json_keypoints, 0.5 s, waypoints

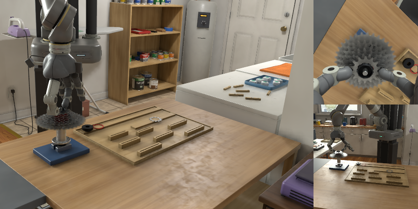R 621 2 152, 0 -1 -100, -92 38 0, 50, tips 0 -38 162, 30 113 167, 0 35 164, -30 115 165. Base. Camera 1655 -3 529, -91 27 -32, 26 96 7
{"arm": {"points": [621.2, 3.1, 271.5, 653.7, -11.4, 151.7, 588.9, 15.4, 151.4], "thumb": [0.0, -38.2, 161.5], "index": [30.3, 112.8, 166.9], "middle": [0.0, 35.2, 164.1], "ring": [-30.3, 114.8, 164.9]}, "base": [0.0, 0.0, 0.000]}

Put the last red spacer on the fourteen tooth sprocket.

{"arm": {"points": [621.4, 3.2, 276.2, 657.1, -12.7, 156.3, 585.9, 16.8, 156.0], "thumb": [0.0, -41.0, 164.7], "index": [30.3, 124.8, 156.4], "middle": [0.0, 39.6, 167.2], "ring": [-30.3, 124.4, 156.9]}, "base": [-0.1, 0.0, 0.000]}
